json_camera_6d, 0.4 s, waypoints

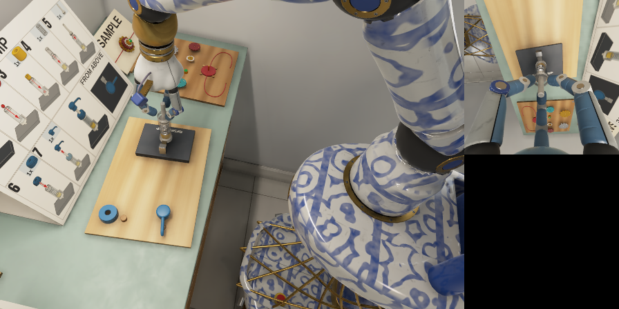R -151 -99 669, -13 56 82, -71 -62 32, 24, tips 0 -20 147, 17 10 147, -17 10 146. Base. Camera 653, 12 -56 -82
{"arm": {"position": [-0.151, -0.099, 0.669], "rotation": [-0.688, 0.547, -0.477, -0.715, -0.624, 0.316], "gripper": 0.024, "thumb": [0.000, -0.020, 0.147], "index": [0.017, 0.010, 0.147], "middle": [-0.017, 0.010, 0.146]}, "base": [0.000, 0.000, 0.000]}

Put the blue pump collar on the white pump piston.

{"arm": {"position": [-0.150, -0.116, 0.627], "rotation": [-0.635, 0.589, -0.499, -0.762, -0.584, 0.280], "gripper": 0.050, "thumb": [0.000, -0.033, 0.147], "index": [0.029, 0.017, 0.147], "middle": [-0.028, 0.017, 0.146]}, "base": [0.000, 0.000, 0.000]}
